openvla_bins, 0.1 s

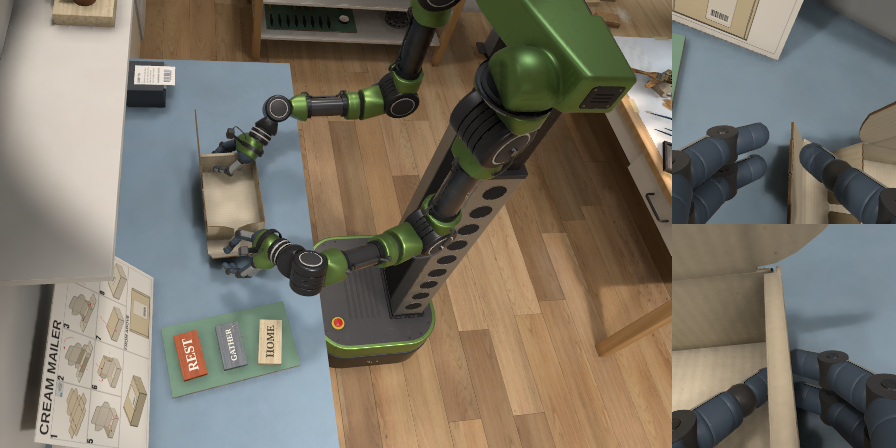R -336 -166 1567, -84 39 38, -18 -86 48, 4, tips 0 -11 143, 12 10 145, -12 10 145. L -249 79 1303, -81 20 55, -12 -98 17, 20, tips 0 19 146, 12 -18 146, -12 -18 147. Base. Camera 1313, 17 -52 -84

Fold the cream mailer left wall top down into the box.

128 128 128 128 128 128 1 128 128 128 128 128 128 128 128 128 125 138 141 133 128 129 40 128 128 128 128 128 128 128 128 128 128 128 128
